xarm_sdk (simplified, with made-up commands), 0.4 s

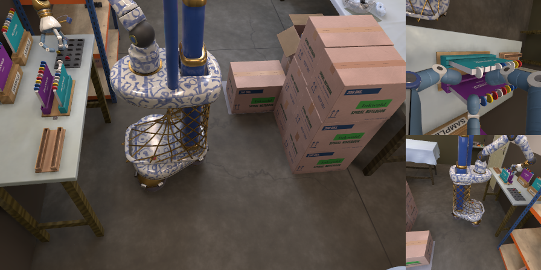R 449 -69 947, -23 62 -75, 44 75 49, 36, tips 0 -26 133, 22 13 133, -22 13 132. Base. Camera -10 1170 1915, -12 -58 -80, -99 13 6
arm.set_servo_cartesian([448.6, -69.4, 947.3, 147.2, -26.3, 165.7])
arm.set_gripper_position(213)
arm.move_thumb(0.0, -26.1, 133.0)
arm.move_index(22.3, 13.1, 132.7)
arm.move_middle(-21.9, 12.8, 132.4)
base.move(0.0, 0.0, 0.0)

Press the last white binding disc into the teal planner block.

arm.set_servo_cartesian([448.1, -66.4, 956.6, 159.4, -15.5, 169.5])
arm.set_gripper_position(215)
arm.move_thumb(0.0, -26.0, 132.5)
arm.move_index(22.4, 13.2, 132.6)
arm.move_middle(-22.7, 13.1, 132.4)
base.move(0.1, 0.0, 0.0)
